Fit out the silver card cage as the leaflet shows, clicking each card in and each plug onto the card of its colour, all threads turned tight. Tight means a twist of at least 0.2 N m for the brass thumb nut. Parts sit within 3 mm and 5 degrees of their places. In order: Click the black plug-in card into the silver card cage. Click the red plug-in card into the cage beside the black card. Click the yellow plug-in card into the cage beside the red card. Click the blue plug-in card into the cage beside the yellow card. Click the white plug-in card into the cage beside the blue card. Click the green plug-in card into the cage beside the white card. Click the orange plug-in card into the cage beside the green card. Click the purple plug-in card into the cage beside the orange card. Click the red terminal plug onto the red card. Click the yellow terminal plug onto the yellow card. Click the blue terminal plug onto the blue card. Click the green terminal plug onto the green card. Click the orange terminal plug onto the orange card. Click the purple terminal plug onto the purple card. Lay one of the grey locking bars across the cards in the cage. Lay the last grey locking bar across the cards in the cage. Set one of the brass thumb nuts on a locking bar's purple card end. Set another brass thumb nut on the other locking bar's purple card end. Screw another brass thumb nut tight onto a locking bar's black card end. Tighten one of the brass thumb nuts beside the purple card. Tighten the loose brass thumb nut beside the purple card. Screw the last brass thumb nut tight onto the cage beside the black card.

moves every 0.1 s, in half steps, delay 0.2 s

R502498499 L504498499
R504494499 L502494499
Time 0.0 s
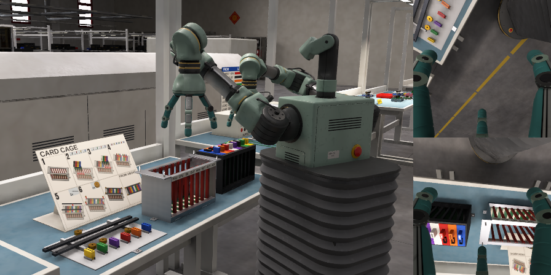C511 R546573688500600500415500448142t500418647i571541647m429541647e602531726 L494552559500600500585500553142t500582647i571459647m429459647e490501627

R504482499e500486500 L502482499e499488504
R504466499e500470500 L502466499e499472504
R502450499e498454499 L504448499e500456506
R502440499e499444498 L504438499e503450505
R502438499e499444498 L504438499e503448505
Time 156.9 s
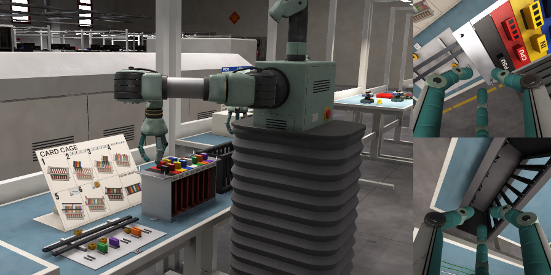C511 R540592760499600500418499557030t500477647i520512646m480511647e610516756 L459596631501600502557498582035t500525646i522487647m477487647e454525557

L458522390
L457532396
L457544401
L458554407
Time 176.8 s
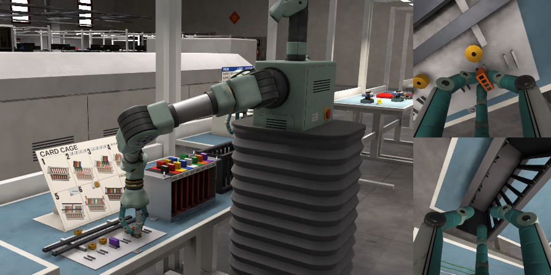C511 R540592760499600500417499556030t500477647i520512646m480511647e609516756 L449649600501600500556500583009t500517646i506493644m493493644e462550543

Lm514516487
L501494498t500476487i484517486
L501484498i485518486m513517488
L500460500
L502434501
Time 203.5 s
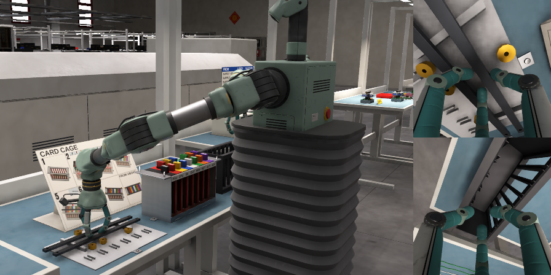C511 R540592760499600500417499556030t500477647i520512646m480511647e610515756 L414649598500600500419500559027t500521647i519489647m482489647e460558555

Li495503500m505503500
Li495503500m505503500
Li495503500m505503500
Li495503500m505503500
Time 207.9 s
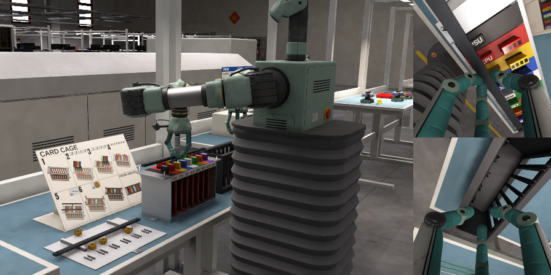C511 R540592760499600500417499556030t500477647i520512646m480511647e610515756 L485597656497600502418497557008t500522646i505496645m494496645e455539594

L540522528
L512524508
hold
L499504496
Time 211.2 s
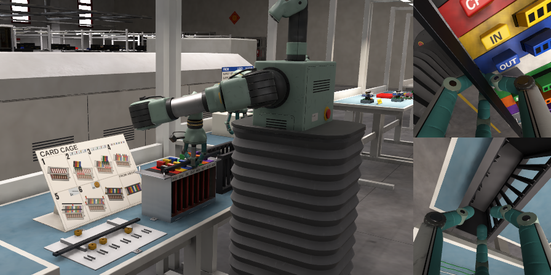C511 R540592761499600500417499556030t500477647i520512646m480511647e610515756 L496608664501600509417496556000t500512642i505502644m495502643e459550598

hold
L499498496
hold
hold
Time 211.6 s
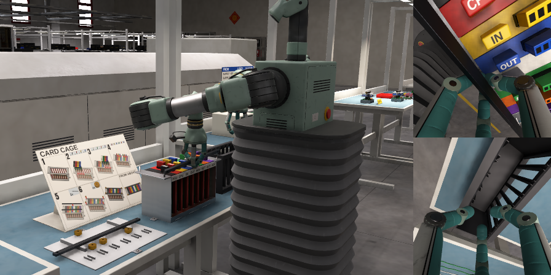C511 R540592760499600500418499557030t500477647i520512646m480511647e609515756 L496608664501600509417496556000t500512642i505502644m495502643e459550598

hold
L493478502500502500500
L486462506498504499500
L485462508
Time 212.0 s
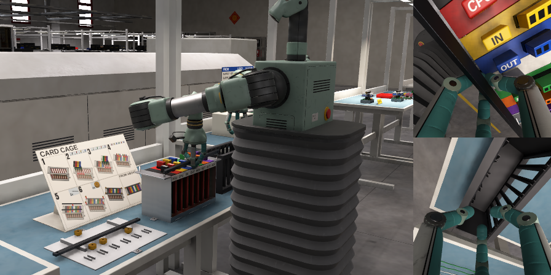C511 R540592760499600500417499556030t500477647i520512646m480511647e609515756 L496608663501600509417496556000t500512642i505502644m495502643e458550598

L493480502500504500500
hold
L499498496
hold
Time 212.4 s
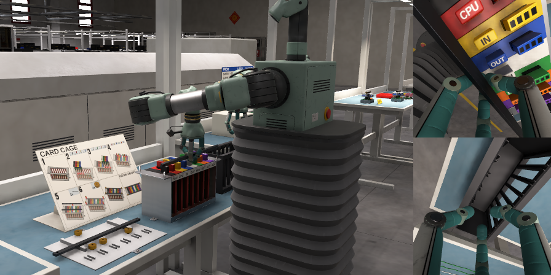C511 R540592761499600500417499556030t500477647i520512646m480511647e609515756 L493603665501600509419496558000t500512642i505502644m495502643e458546598

hold
hold
L501478498
L499460496
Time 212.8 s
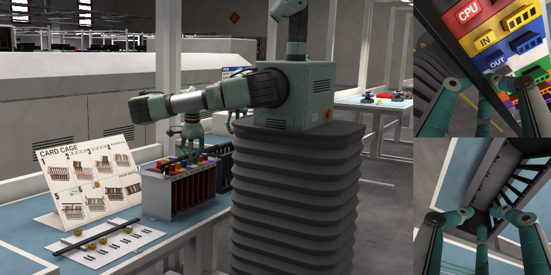C511 R540592760499600500417499556030t500477647i520512646m480511647e609515756 L493603665501600509419496558000t500512642i505502644m495502643e458546598

L485454485
L467466470501500502500
L443480453503500505500
L426490439503500505500
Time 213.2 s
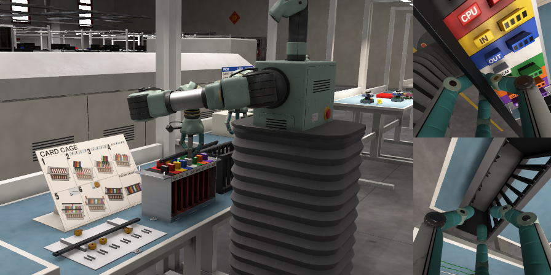C511 R541592761499600500417499557030t500477647i520512646m480511647e610515756 L491597663501600509419495558000t500512642i505502644m495502643e456542596

L417496433503500505500
L416496430503500505500
L415496432502500507500
L415496432502500507500
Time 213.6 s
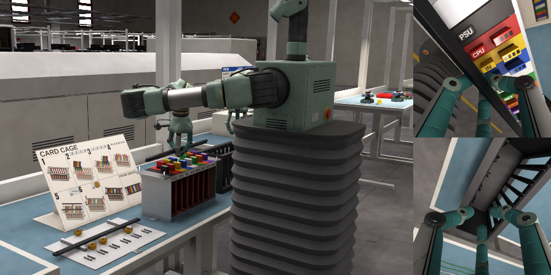C511 R540592760499600500417499556030t500477647i520512646m480511647e609515756 L478596653498599511419492558000t500512642i505502644m495502643e453539579

L415498432502500507500
L415498432502500507500
L415498432502500507500
L415496432503498505500
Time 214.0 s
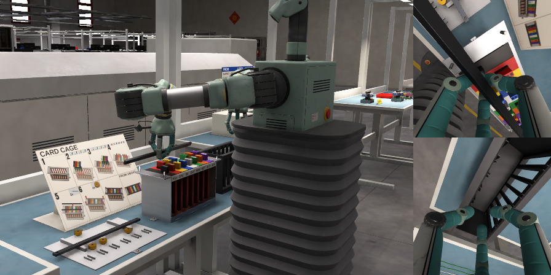C511 R540592760499600500417499557030t500477647i520512646m480511647e610515756 L462596641494599512419488558000t500512642i505502644m495502643e454537562

L415496432503498505500
L417496433502500507500
L417498433502500507500
L417498433502500507500
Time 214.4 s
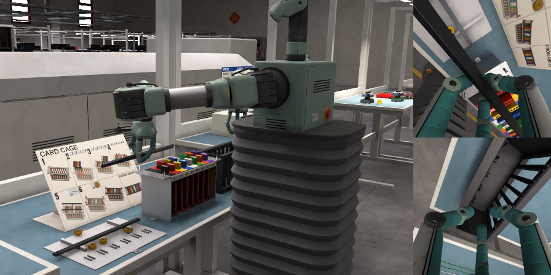C511 R540592760499600500417499556030t500477647i520512646m480511647e610515756 L444596628491599514419484557000t500512642i505502644m495502643e457535549

L417498433503500505500
L417496433502500507500
L417496433504500507500
L419498433
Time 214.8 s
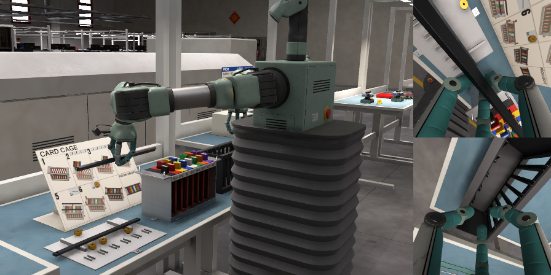C511 R540592760499600500417499556030t500477647i520512646m480511647e610515756 L430596617488598516420481557000t500512642i505502644m495502643e460535540

L430510441503500505500
L443526453501500504500
L464554471501500504500
L485578487
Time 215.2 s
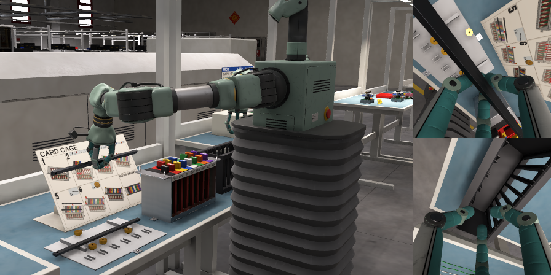C511 R540592760499600500417499556030t500477647i520512646m480511647e609515756 L414598605484597518421477557000t500512642i505502644m495502643e462535535

L499594498
L502598499
L502598499
L502598499
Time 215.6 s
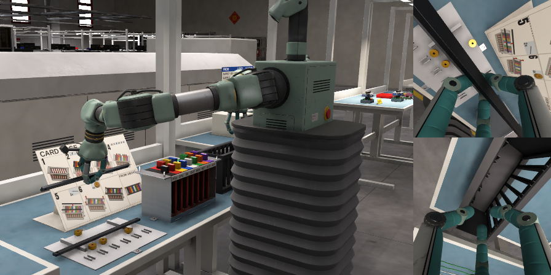C511 R540592760499600500417499556030t500477647i520512646m480511647e609515756 L411614604484597518421476557000t500512642i505502644m495502643e462542537

L504598499
L504598499
L502590499
L502580499
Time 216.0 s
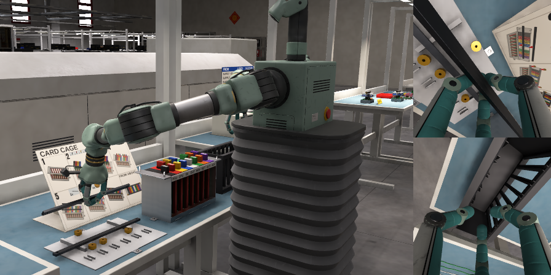C511 R540592760499600500417499556030t500477647i520512646m480511647e609515756 L411634603484597518421476556000t500512642i505502644m495502643e463552541

L502564501
L502550499
L502526499
L502510499
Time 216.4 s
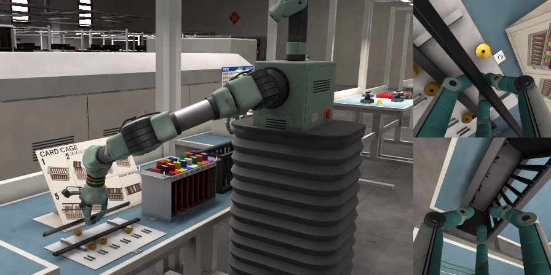C511 R540592760499600500417499556030t500477647i520512646m480511647e610515756 L411646604484597518421476556000t500512642i505502644m495502643e464559545

hold
hold
hold
hold
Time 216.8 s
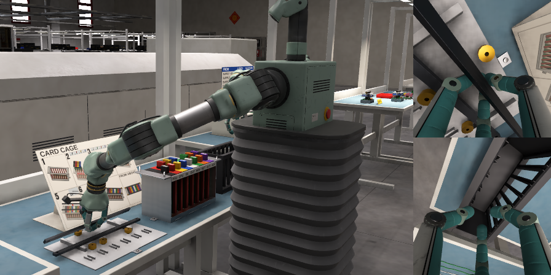C511 R540592760499600500417499557030t500477647i520512646m480511647e610515756 L411649604483597518421476556000t500512642i505502644m495502643e464560546

hold
L504494501
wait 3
L500502500
L500508500502500499500
L502510501
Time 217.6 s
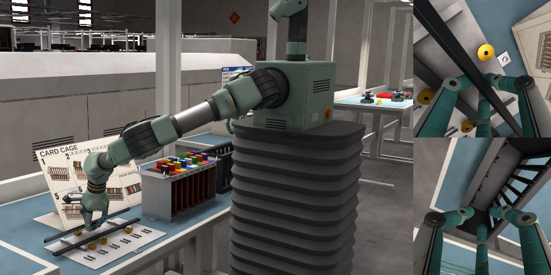C511 R540592760499600500417499556030t500477647i520512646m480511647e609515756 L411649604483597518421476556000t500512642i505502644m495502643e464560546

L502508499
hold
hold
hold
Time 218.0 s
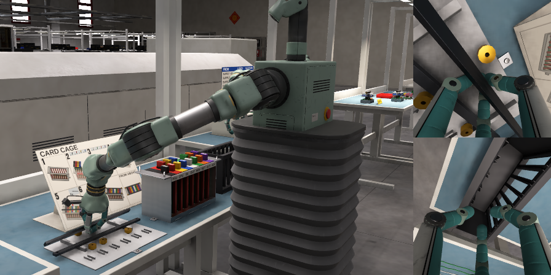C511 R540592760499600500417499556030t500477647i520512646m480511647e609515756 L411651604484597519421476556000t500512642i505502644m495502643e464562547

Lm522509484
Lt500495497i486504490m513504490
Lt500506502i504494499m496494499
Lt500513505i516487503m484487503
Lt500513504i517487503m483487503
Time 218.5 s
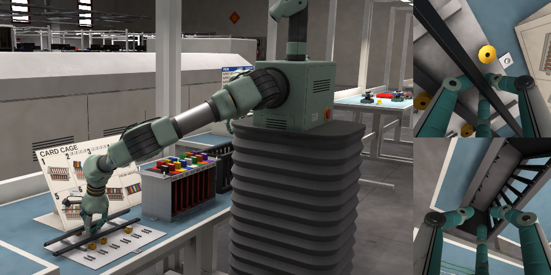C511 R540592760499600500417499556030t500477647i520512646m480511647e609515756 L411651604484597519421476556001t500513642i506501643m494501643e464562547

Lt500511503i514490503m485490503
Lt500504501i509493502
Lt500501500i507494502m497498501
Lt500499500i507494502
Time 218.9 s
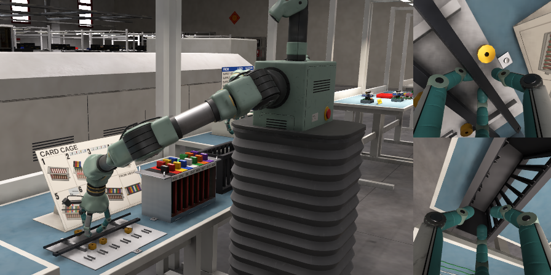C511 R540592760499600500418499557030t500477647i520512646m480511647e610515756 L411651604484597519421476556034t500527647i519490645m477487646e464561547

hold
L501500496i507494503
L501498496
Lm501500500
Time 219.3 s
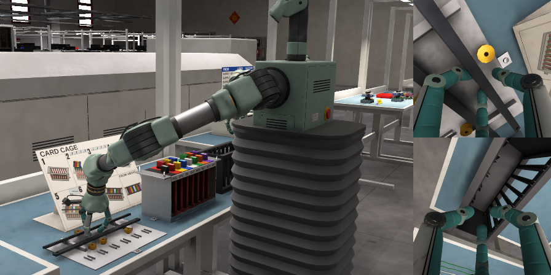C511 R540592760499600500417499556030t500477647i520512646m480511647e609515756 L411650604484597519421476556036t500526647i521488645m477487647e464561547

L503498497i507495503m501500500
L503498497
L503498497
L503498497
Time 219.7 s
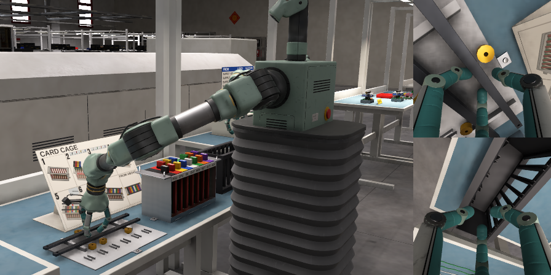C511 R540592760499600500417499556030t500477647i520512646m480511647e609515756 L411650604484597519421476556037t500526647i523486647m478487647e464561546

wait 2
L503498497495500496500i503498501
L505498495490500491500
L507498496487498488500i502498501
L507498496487498488500
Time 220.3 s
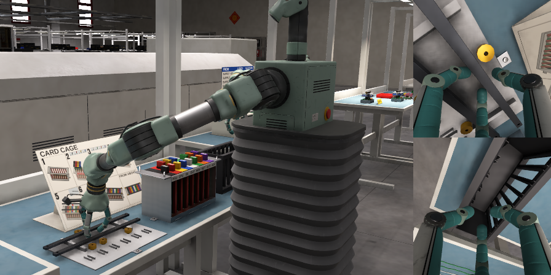C511 R540592760499600500417499556030t500477647i520512646m480511647e609515756 L412650604485597517421478557038t500526647i525485647m478487647e463560548

L507498496487498488500i499500500
L507498496487498488500
L509498496487498488500i497502499
L507496496487498488500i497502499
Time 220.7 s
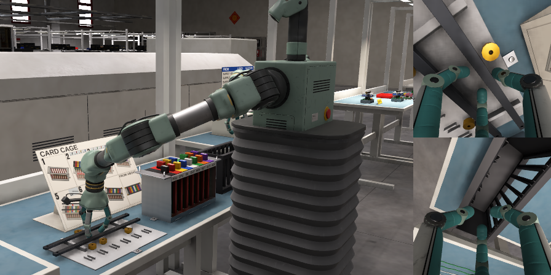C511 R540592760499600500417499556030t500477647i520512646m480511647e609515756 L413650603494600507418491557039t500526647i526484648m478487647e462560553

L507494496490498491500i497502499
L505492497493500494500
L505492497
hold
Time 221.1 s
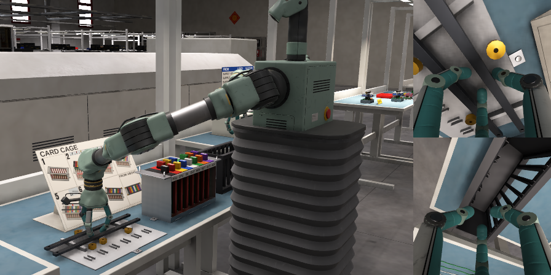C511 R540592760499600500417499556030t500477647i520512646m480511647e610515756 L414650602500600501417499556037t500526647i523486647m478487647e460559557

hold
hold
L499498498500498500500
L497498497
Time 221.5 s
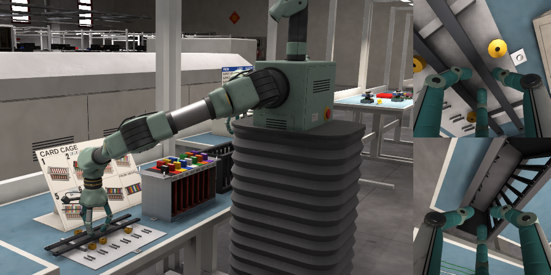C511 R540592760499600500417499556030t500477647i520512646m480511647e610515756 L414649602500600500418500557036t500526647i522486647m478487647e460559557

L499498498500498500500
hold
hold
Lt500494500i495503500m505503500
hold
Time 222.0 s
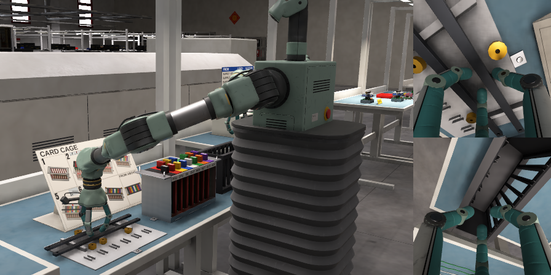C511 R540592760499600500417499556030t500477647i520512646m480511647e610515756 L414649602500600500417500556036t500526647i522487647m478487647e460559558

Lt500494500i495503500m505503500
Lt500501500i495503500m505503500
Li495503500m505503500
Li495503500m505503500
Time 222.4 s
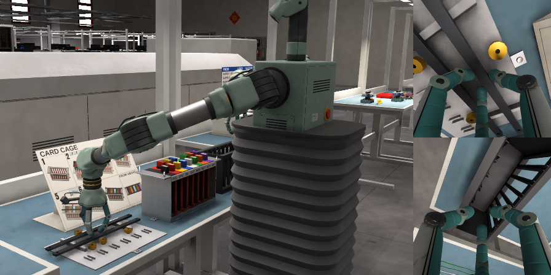C511 R540592760499600500417499556030t500477647i520512646m480511647e610515756 L414649602500600500417500556024t500522647i516490647m484490647e460559558

Li495504499m505503499
Li495504499m505503499
Li495503500m505503500
Li496503500m504503500
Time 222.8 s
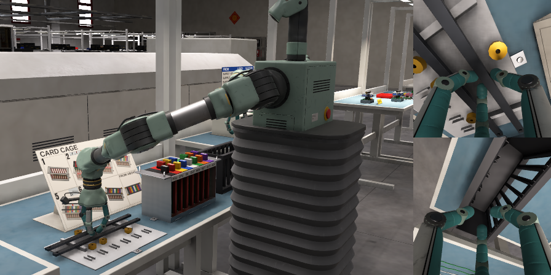C511 R540592760499600500417499556030t500477647i520512646m480511647e610515756 L414649602500600500417500556017t500524647i511493647m489493647e460559558

Li495503500m500501500
Li495504499m499500499
Lt500497499i498502499m502502499
Lt500489495i489507492m512507493
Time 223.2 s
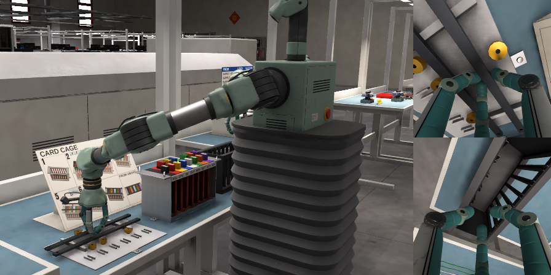C511 R540592760499600500417499556030t500477647i520512646m480511647e610515756 L414649602500600500417500556014t500525647i508495648m490494647e460559558

Lt500481492i481512485m522513486
Lt500476488i476515479m525515480
hold
Lt500478489i477514481
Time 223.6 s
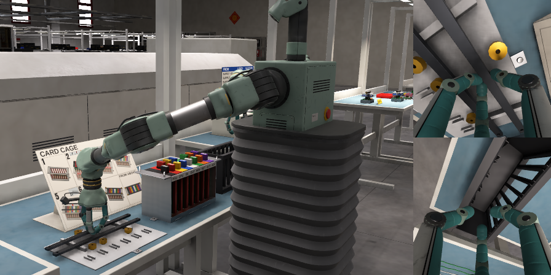C511 R540592760499600500417499556030t500477647i520512646m480511647e610515756 L414650602501600500417500556008t500522646i505496645m494496645e460559558

L502484499
L502462499
L501432498
L502406501
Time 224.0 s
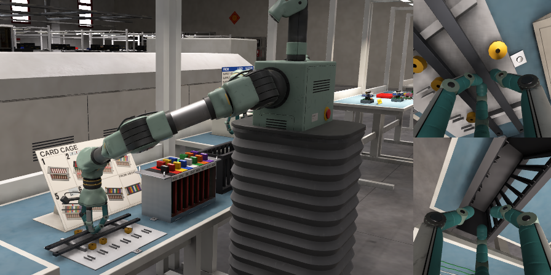C511 R540592760499600500417499556030t500477647i520512646m480511647e610515756 L414647602500600500417500556008t500522646i505496645m495496645e460558557

L502386499
L502378501
L502378501
L502380501
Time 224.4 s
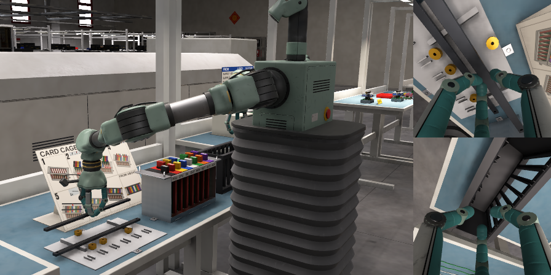C511 R540592760499600500417499556030t500477647i520512646m480511647e610515756 L413629602500600500417500556008t500522646i505496645m495496645e458547551

L502380499
L502380499
L516396509
L538424527
